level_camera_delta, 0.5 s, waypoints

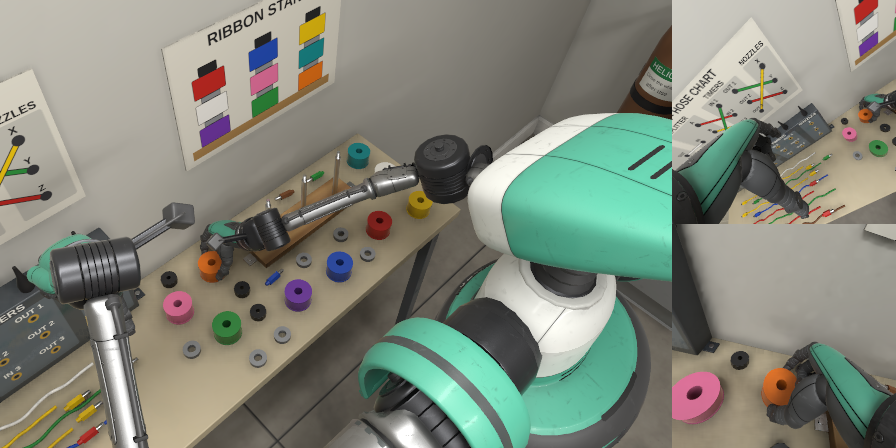R -188 1050 679, -30 93 -22, -56 1 83, 34, tips 15 12 125, 15 79 125, 6 45 64, -10 41 57, -22 41 52. L -250 660 373, 0 100 0, 71 0 -70, 72, tips 15 12 123, 15 -105 124, 6 -44 74, -10 -40 66, -22 -39 59. Base. Camera 1081, 5 80 60, 100 -7 0

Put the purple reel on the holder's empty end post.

R502427502500498500485t501509499i501492499m500500500r500500500l500500500 L537551538504504494480t500485502i500513502m500500500r500500500l500500500 B500500500
